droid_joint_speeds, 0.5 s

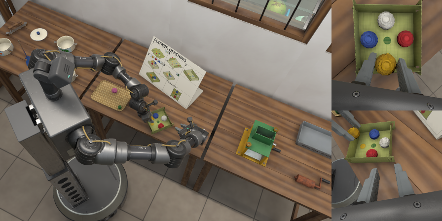R joints 72 30 -106 52 -39 46 -151, 604 -210 116, -6 74 -67, 100 8 0, 28. L joints 60 0 -91 79 -65 -47 -44, 505 -51 70, 36 -14 -92, -36 -93 0, 37. Torso joints 872. Base. Camera 24 -808 1768, 30 39 -87, 84 -53 5

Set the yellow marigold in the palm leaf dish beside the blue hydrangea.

[0.00, 0.00, 0.00, -0.01, 0.00, 0.01, 0.00, 0.74, 0.00, -0.03, 0.00, -0.05, 0.01, 0.01, -0.02, 0.68, 0.000, 0.000, 0.000, 0.000]
